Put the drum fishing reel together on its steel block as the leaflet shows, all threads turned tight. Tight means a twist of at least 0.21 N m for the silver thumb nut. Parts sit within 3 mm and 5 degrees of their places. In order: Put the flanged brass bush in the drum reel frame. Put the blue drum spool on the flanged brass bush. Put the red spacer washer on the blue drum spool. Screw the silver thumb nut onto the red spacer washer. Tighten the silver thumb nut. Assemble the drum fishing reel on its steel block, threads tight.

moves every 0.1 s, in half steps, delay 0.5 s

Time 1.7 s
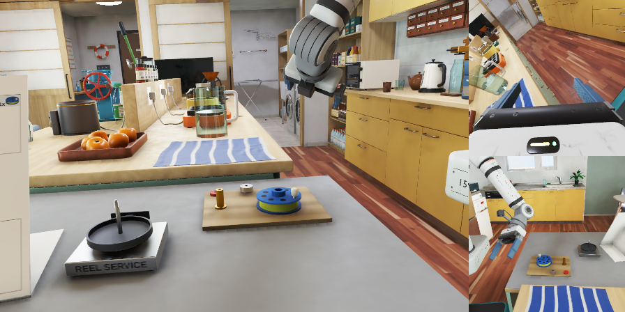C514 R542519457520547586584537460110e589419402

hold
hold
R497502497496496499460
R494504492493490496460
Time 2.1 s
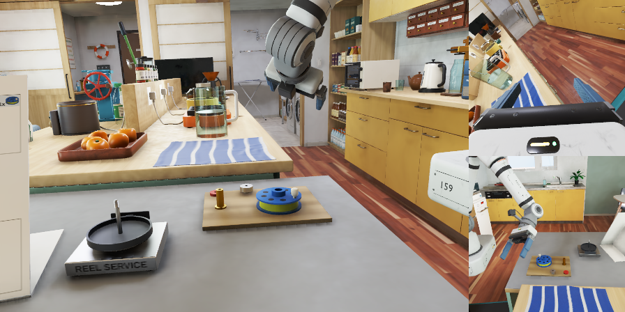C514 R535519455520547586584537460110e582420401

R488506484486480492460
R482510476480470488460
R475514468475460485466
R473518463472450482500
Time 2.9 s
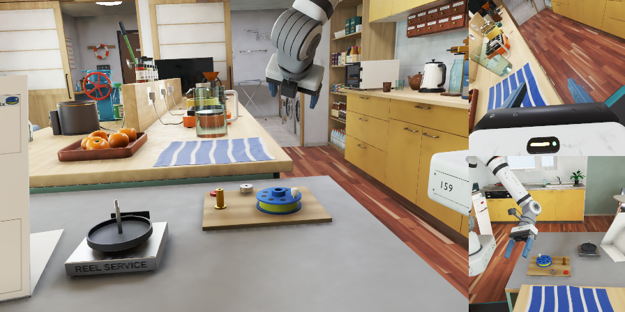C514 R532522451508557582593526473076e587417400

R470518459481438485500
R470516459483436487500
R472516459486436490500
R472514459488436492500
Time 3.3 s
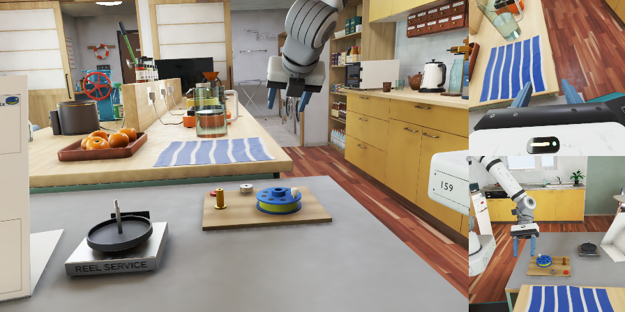C514 R525525443487572568599511508060e596414399

R472516457491434493500
R474514460493432496500
R474512460496432499500
R475512462497434503500
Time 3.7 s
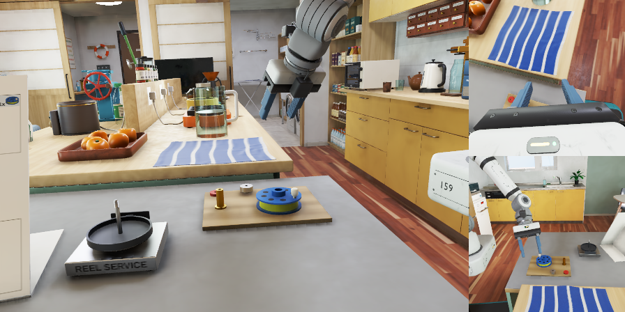C514 R519529435468581549587505549060e601413400

R476512460498434506500
R477512463500434508500
R477510463503434513500
R475510462503436518500
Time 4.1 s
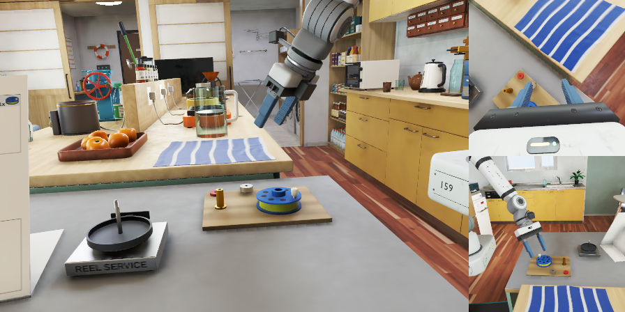C514 R514532426453584527557506582060e602412401

R472512457503440519500
R469518448503444518500
R461526437502450515500
R458530433503456513500
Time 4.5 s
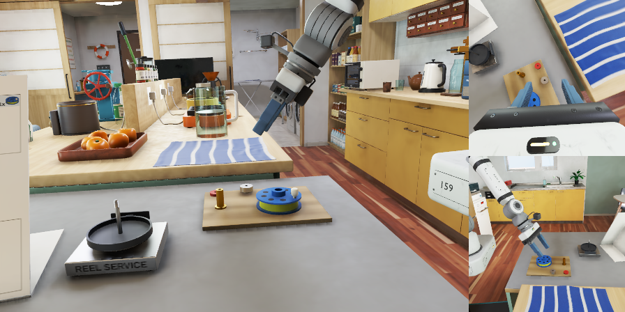C514 R509534418442582502514507599060e599413404

R464530442501462513500
R472524457501468513500
R484518475500478508500
R491510487500486506500
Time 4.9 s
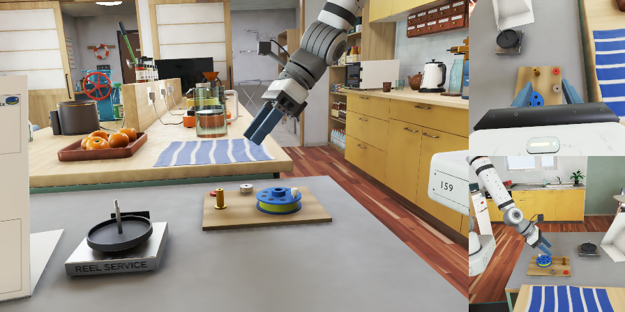C514 R502538408436574480475504597060e590417407

R497504495
hold
R500500500
hold
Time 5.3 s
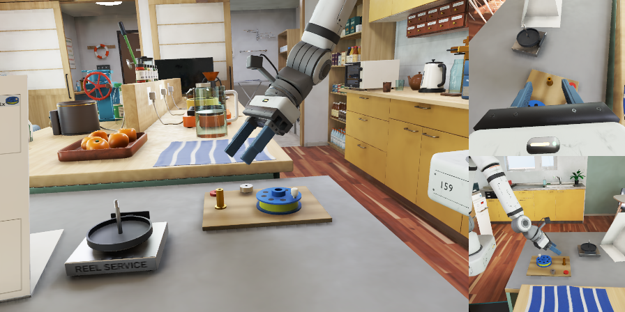C514 R496543399437570466454501589060e579422408

hold
R496508501500500500469
R492520500
R481538501
R475550499
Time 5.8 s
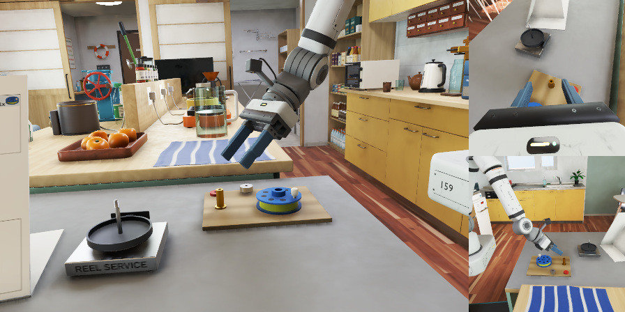C514 R496543399436569465451500587060e578422409

R473550499
R478540496
R481530493
R484526491
R484522491
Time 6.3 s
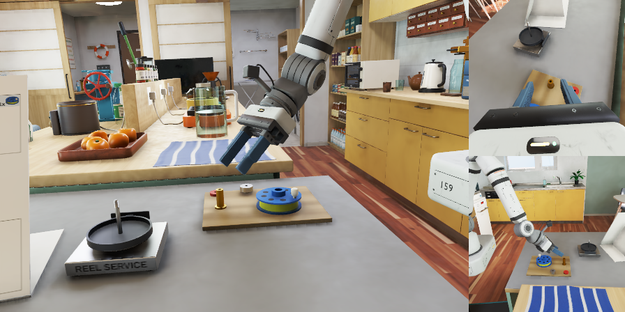C514 R493548399437569465451500587046e571427410

R487516494
R495508496
hold
hold
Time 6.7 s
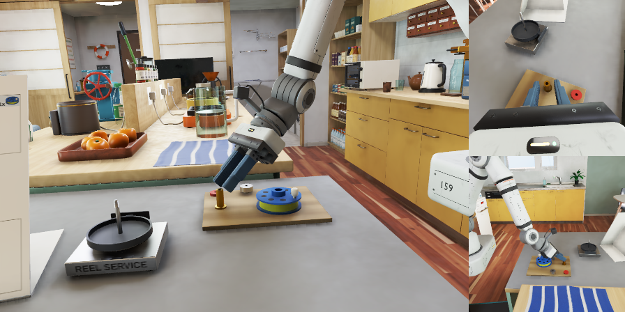C514 R489556398436569465451500587029e564432410

hold
R500500500
R500500500500500500471
hold
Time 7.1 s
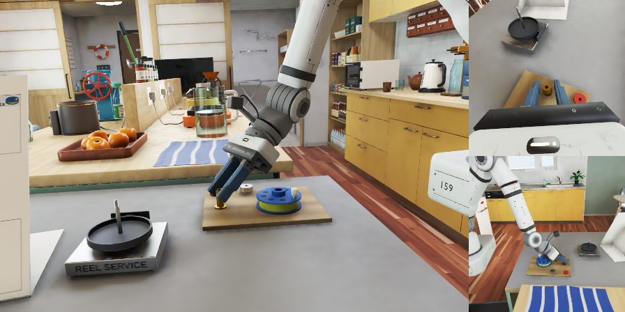C514 R487559397436569465451500587029e562434410

hold
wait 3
R500494500
R500484500
R491470489
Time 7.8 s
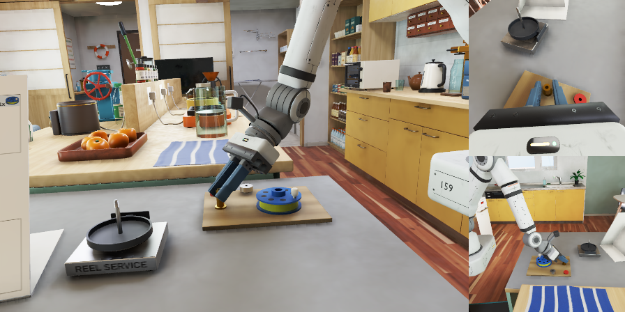C514 R487559397436569465451500587018e562434410

R476460475500498500500
R454452454500494500500
R440450438500490500500
R431450427500488500500
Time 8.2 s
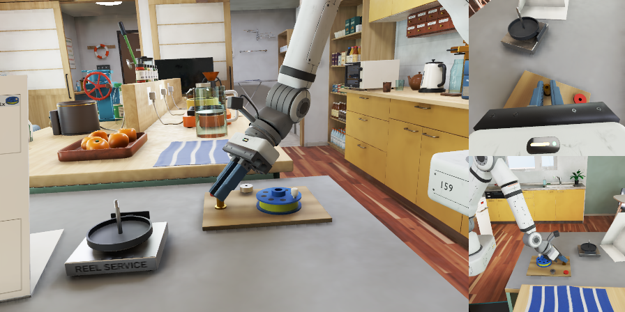C514 R487559397436569465451500587013e562433410

R428452424500490500500
R426454424499490502500
R424456423498490501500
R427460426498488499500
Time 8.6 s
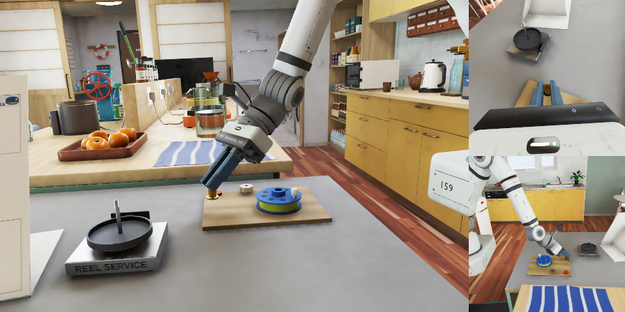C514 R481551391437569463449500586013e565431405

R432466430500488500500
R442476439499490502500
R452486449
R464496465
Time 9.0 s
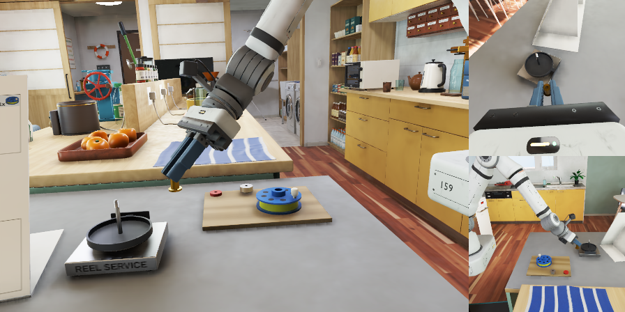C514 R466542376440569459443500582013e562432398

R477500477500498500500
R489504489
hold
hold
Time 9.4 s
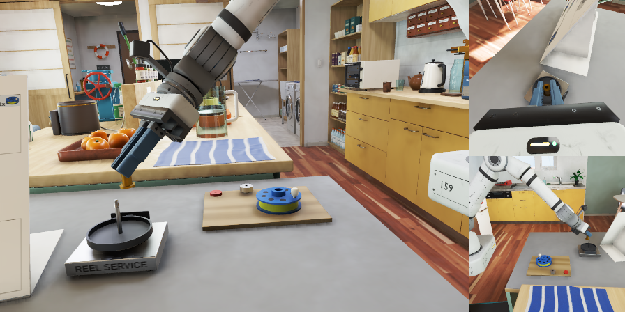C514 R453536362444569454437500577013e557437393

hold
hold
hold
hold
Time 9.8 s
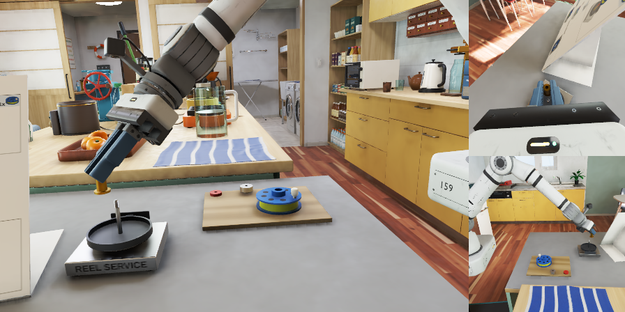C514 R448536358444569453436500577013e555439391

R502500501
R503502503
R507502506
R509502507
R509504505
R507504504
R507504504
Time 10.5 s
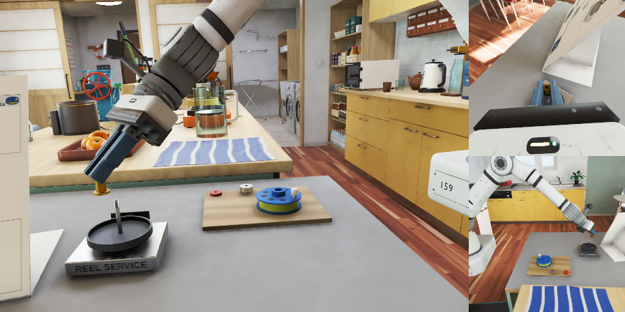C514 R449536358444569453436500577013e555439391

R507502506
R509504505
R509504505
R507506504
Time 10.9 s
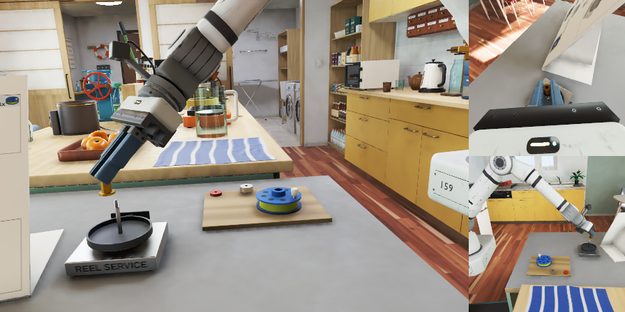C514 R450537359444569453436500577013e555439392

R503506503
R500510500
R500510500
R500510500499500502500
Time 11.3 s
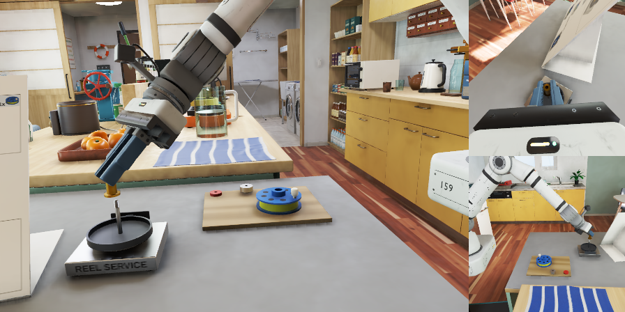C514 R452538360444569453436500577013e556438392

R501510502497500503500
R503510503495500505500
R503510503
R501508502497500503500
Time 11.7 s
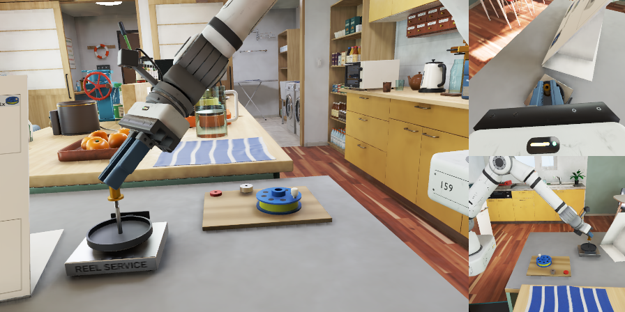C514 R452540361444569453436500577013e555439392

R501508502
R501508502502500499500
R500510500505500495500
R500512500505502495500
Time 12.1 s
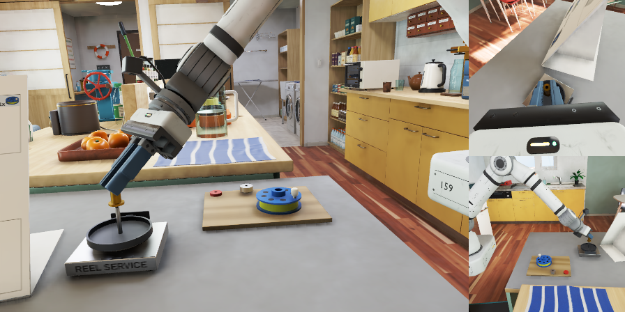C514 R452542361442566451436501577013e554440393

R500512500503502497500
R500510500503500497500
R500510500
R500512500
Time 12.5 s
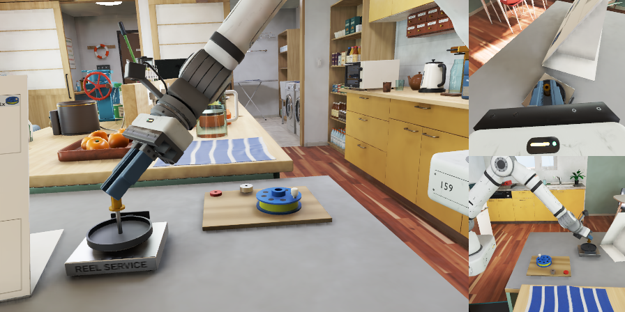C514 R452544361443566452436500577013e553441393

R500512500
R500510500
R500510500
R500510500
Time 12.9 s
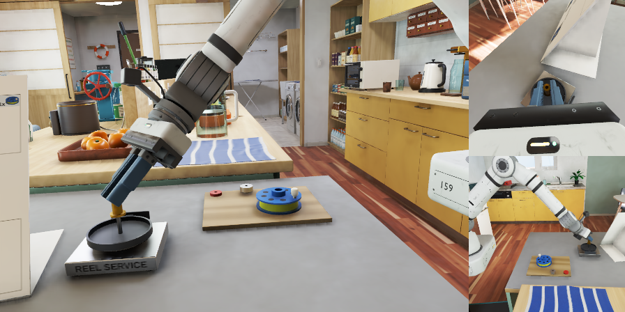C514 R452546361444569454436500577013e553442392

R500510500
R500510500
R502512501
R500512500
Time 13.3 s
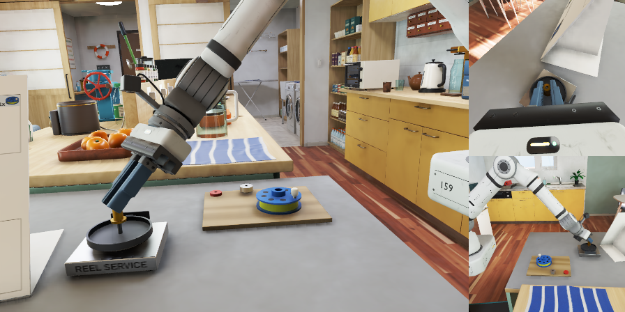C514 R452549361444569454436500577013e551443392

R500510500
R500510500
R500508500
hold
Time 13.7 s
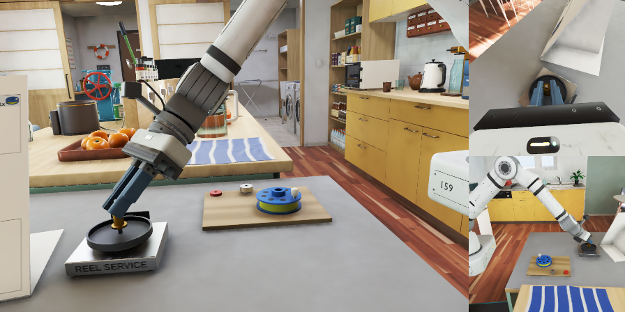C514 R452551361444569454436500577013e550444392

R500502500
hold
hold
R500502500500500500514
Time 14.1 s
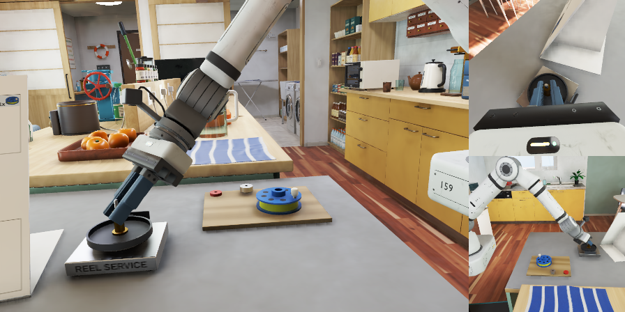C514 R452553361444569453436500577013e549446392

hold
hold
hold
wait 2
R500490500
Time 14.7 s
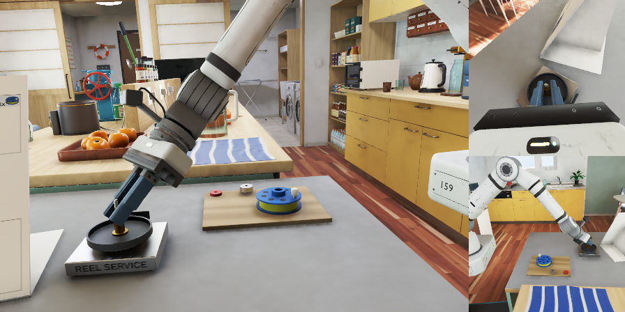C514 R452553361444569453436500577022e549446392

R502478501
R511458507501496502500
R525446515503492505540
R551448533505486504540
R576462548506482502540
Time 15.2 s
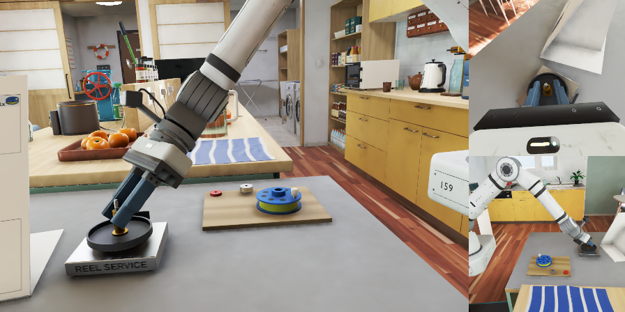C514 R452553361444569453436500577027e549446392

R591478560508476502540
R597490562508470502540
R599498562508470500540
R601504563507474498540
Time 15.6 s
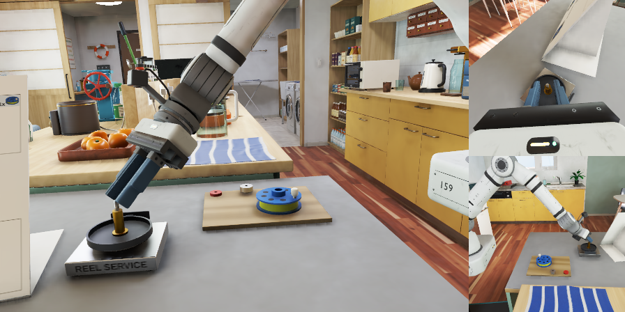C514 R457544364445568452432497573030e556438394

R600508565503478497540
R600512565501478496533
R601516563501478498500
R600516561499476498500
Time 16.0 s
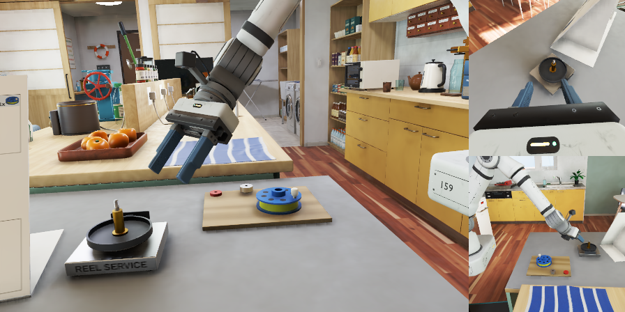C514 R476541375453570446420492560066e565430402

R595518555497480497500
R584520550495484496500
R569524537493490494500
R553524527494496492500
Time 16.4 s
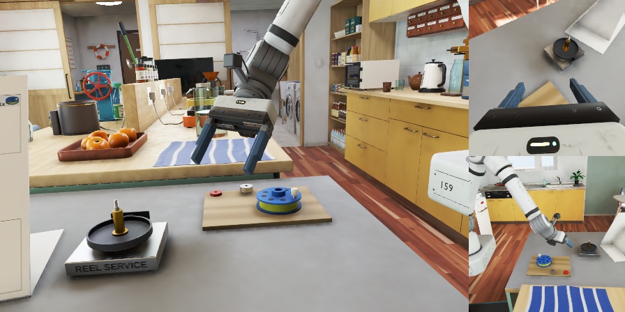C514 R496542388462571441412493547102e572426410

R533524515496500493500
R519518507497498495500
R508510502
R502504501501500498500
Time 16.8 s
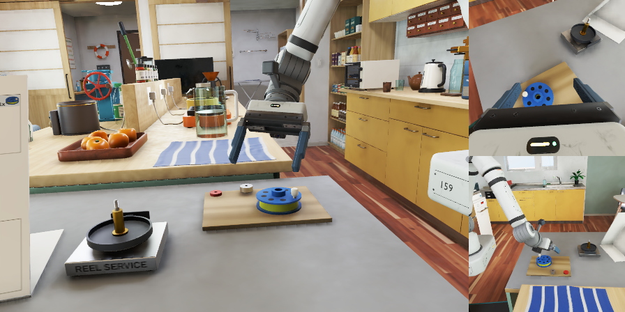C514 R513546397470570435407495538108e575426417

hold
hold
hold
hold
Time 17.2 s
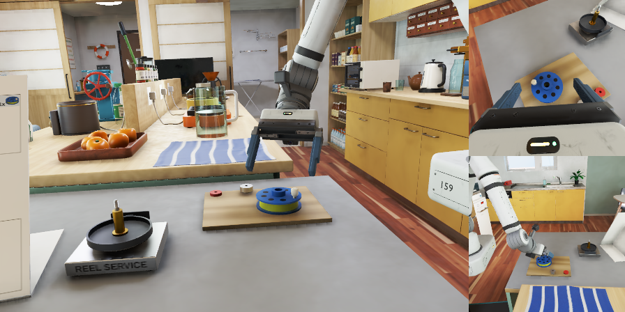C514 R517549399473569433407500537108e574427420

R499504498500496500489
R499510496500492500500
R498518491500486500500
R497522489500482500500
R497524487500484500500
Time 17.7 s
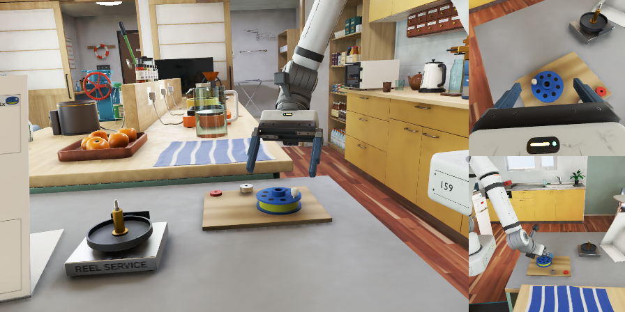C514 R517550399473570433407500537108e574427420

R497524489500486500500
R497526489
R496526491
R496524491
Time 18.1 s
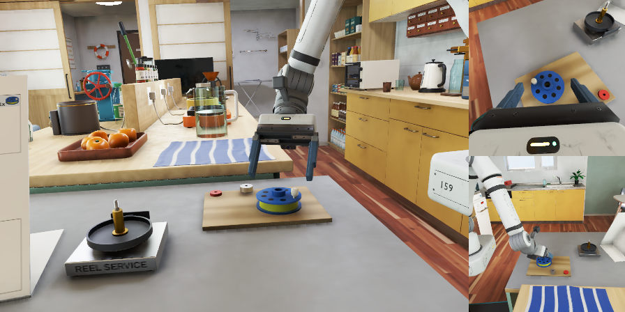C514 R517553398479569431404500529097e570430421

R498518493
R499510496
hold
hold
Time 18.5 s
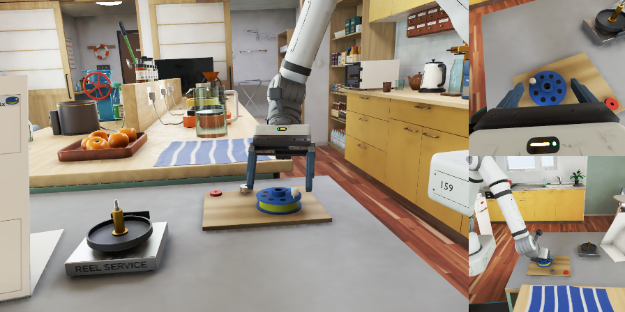C514 R516558396483569430403500523097e565434421

R502500501500500500460
R500500500500500500460
R500500500500500500460
R500498500500500500460
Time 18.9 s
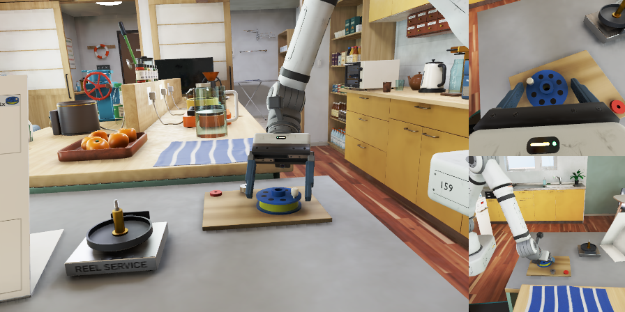C514 R516560395483569430403500523097e563435421

R500498500500500500460
R500498500500500500460
R500498500500500500490
R500492500500500500490
R497482497500500500490
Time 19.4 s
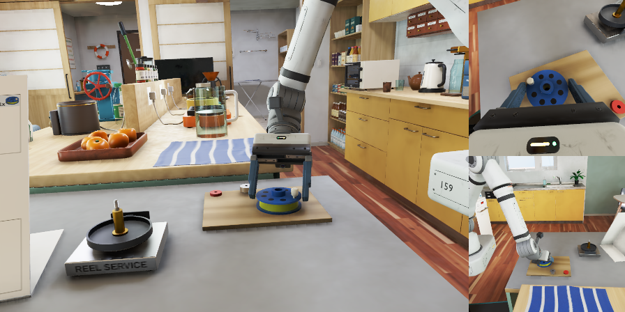C514 R516560395483569430403500523078e563435421

R480470488500504500500
R459462476500508500500
R437458464500514500500
R423456456500520500500
R414456451499526502500
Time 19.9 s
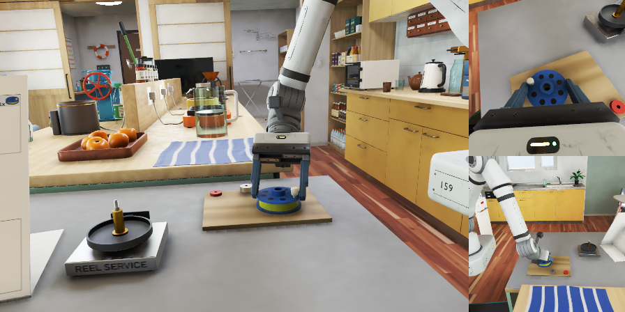C514 R516559395483570430403500523077e564434421

R408458450498530501500
R406462449498530501500
R406462449499530502500
R406464449500528500500
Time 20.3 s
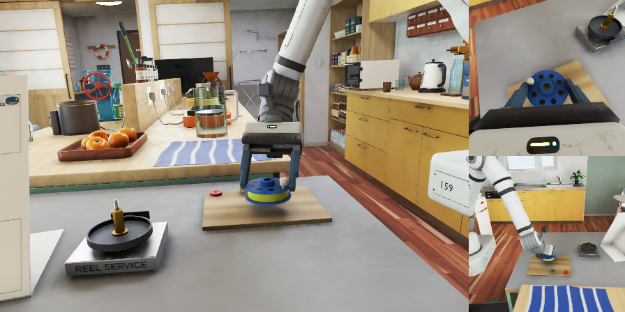C514 R507552389479570432405500530077e566431414

R406464449500528500500
R404470449499532502500
R408474450499534502500
R417482454499530502500
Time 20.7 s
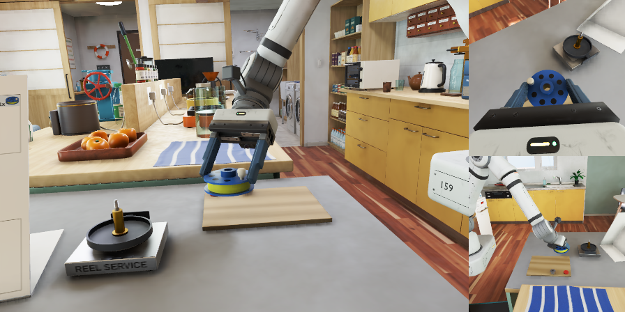C514 R488544380466569437412500548077e565431406

R425490463500522500500
R440502469500516500500
R453510477500512500500
R471514484499508502500
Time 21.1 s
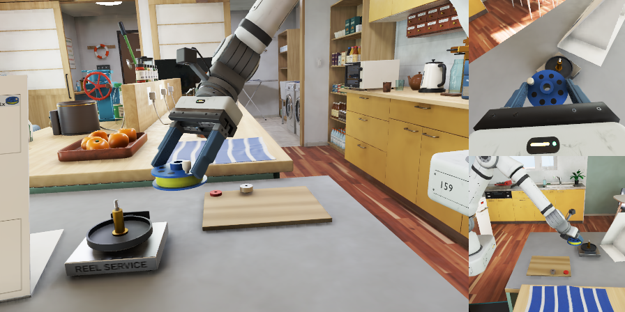C514 R469538369454570445424500565077e562432398

R485512494
R496508499500502500500
hold
hold
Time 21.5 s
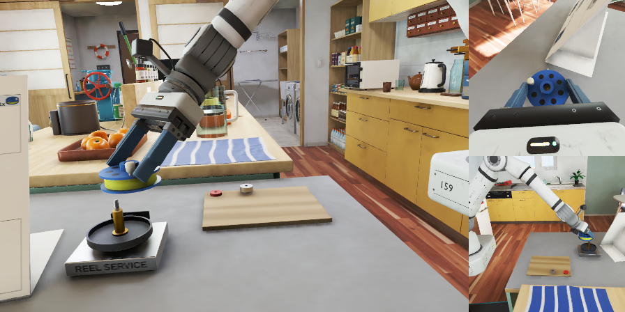C514 R455537362447570452434500575077e557437393

hold
hold
hold
hold
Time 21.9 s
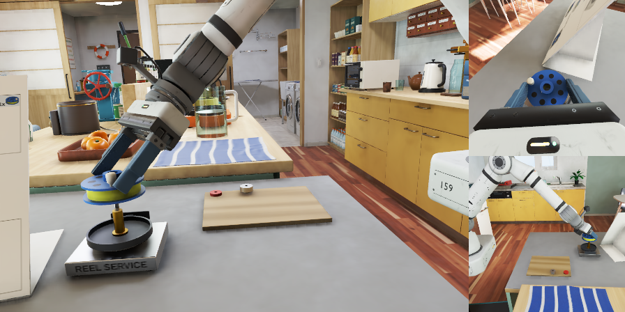C514 R452539361445570454436500577077e556438392

R500500500
R500504500502500501500
R500508500
R500508500
R500508500
R500508500
R500508500
R502508501497500503500
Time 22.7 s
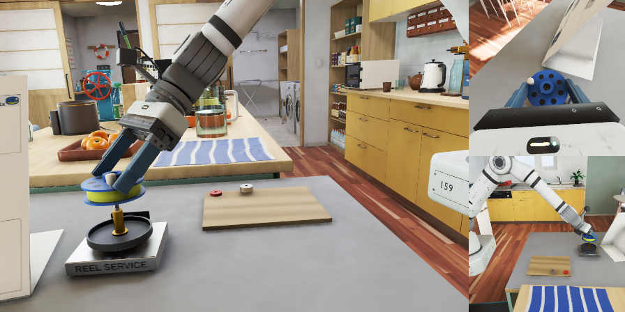C514 R452540361445570454436500577077e556439392

R504510501495500505500
R503510503494500507500
R503510503493500509500
R503508503493500509500
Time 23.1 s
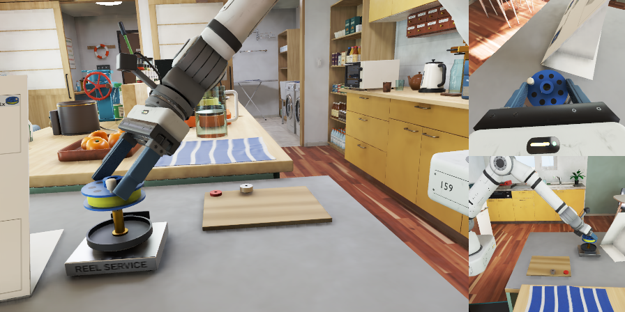C514 R452542361445570455436500577077e555440392

R503508503494500507500
R499506502
hold
R497502497
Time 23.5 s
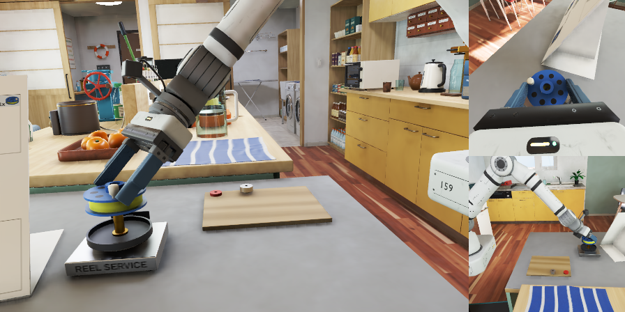C514 R452544361442566452436500577077e554441393

R495502496
R495502496502500499500
R497500497503500497500
R497500495505500495500
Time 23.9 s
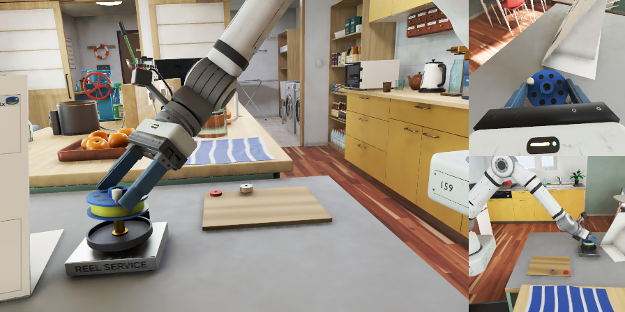C514 R453545361440563450436500577077e553442393

R497500497506500493500
R497502497507500491500
R498502499506500493500
R500506500
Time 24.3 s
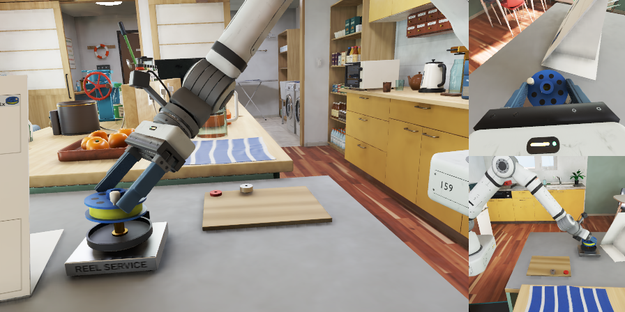C514 R452546361441564451436500577077e552442393

R502508501
R502510501
R500510500
R500510500
